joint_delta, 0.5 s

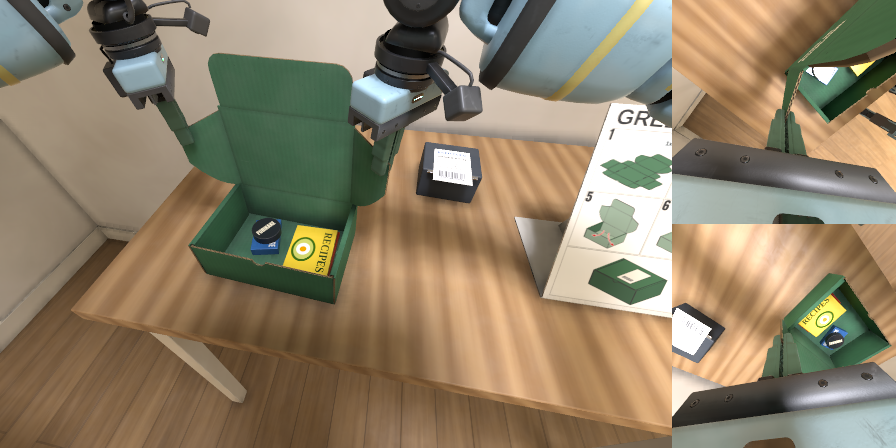R joints 129 21 -82 88 98 -97 26, 532 -61 1060, 8 6 -99, -67 74 -1, 2. L joints 129 36 -83 74 -82 100 -30, 604 244 1060, 4 -10 -99, -93 -36 0, 2. Torso joints 396. Base. Head 1 47. Camera 197 1 1299, 68 1 -74, 1 -100 0

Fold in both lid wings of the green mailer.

R511473487513495500745498 L504519496577496488767499 T501 B500500500 E501500
